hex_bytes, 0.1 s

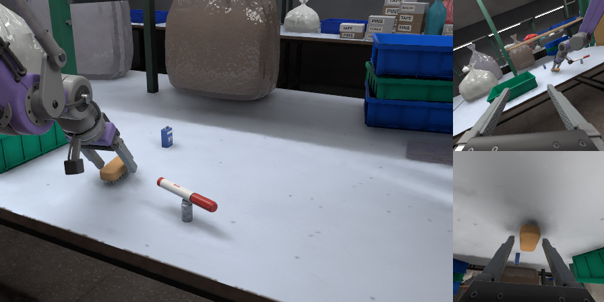R -219 358 829, 14 76 63, -98 0 22, 60. L -715 171 539, 62 9 78, 74 29 -61, 80. Camera 389, 0 36 93, 100 -1 0

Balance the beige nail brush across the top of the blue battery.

8017FF7FF800800800405800800800800800800000
